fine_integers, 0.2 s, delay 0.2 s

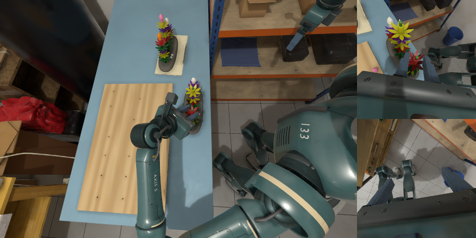R 307 -282 200, 0 0 -100, 0 -100 0, 110. L 387 195 170, 4 -76 -65, -100 -6 1, 30. Base. Camera 234 335 681, 30 -17 -94, -68 -73 -9
30701,-28170,19979,-31406,20,-5,11000,38683,19539,16995,17663,-16549,8118,2987,0,0,0

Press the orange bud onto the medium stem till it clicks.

30683,-28161,19991,-31408,20,-10,11000,39595,24931,18740,17715,-16515,8158,3487,-19,10,4
